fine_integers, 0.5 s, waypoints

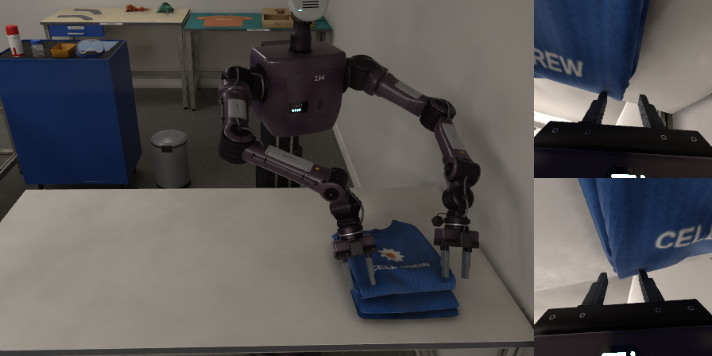R 667 -60 881, 59 1 -80, 22 96 17, 49. L 722 201 882, 53 -26 -81, 22 96 -17, 49. Base. Camera 1480 -631 1753, -81 30 -50, 34 94 1
66716,-5971,88090,3493,24868,1298,4865,72164,20103,88166,2147,25284,-3038,4927,0,0,0

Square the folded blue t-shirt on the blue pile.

66197,-5826,86398,3499,24939,1284,4866,71713,20096,86478,2101,25317,-3161,4927,7,-6,-1
